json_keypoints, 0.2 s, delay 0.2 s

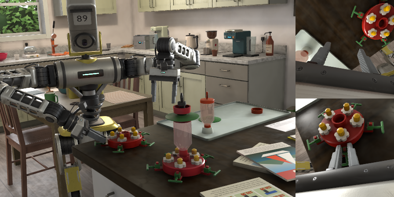R 426 -43 32, 19 80 -57, 97 -23 0, 15. L 463 203 163, 5 -11 -99, -64 -76 5, 68. Base. Camera 1742 -346 486, -91 34 -22, 36 93 -5
{"right": {"points": [403.4, -138.7, 100.9, 408.9, -38.9, 32.3, 442.8, -46.7, 32.4]}, "left": {"points": [456.8, 215.9, 282.6, 434.6, 169.0, 165.7, 491.6, 236.5, 161.3]}, "base": [0.0, 0.0, 0.000]}

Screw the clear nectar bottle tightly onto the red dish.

{"right": {"points": [403.5, -138.7, 100.8, 416.0, -40.5, 32.3, 435.7, -45.1, 32.3]}, "left": {"points": [468.7, 304.1, 313.3, 461.6, 255.6, 195.2, 485.2, 340.8, 191.9]}}
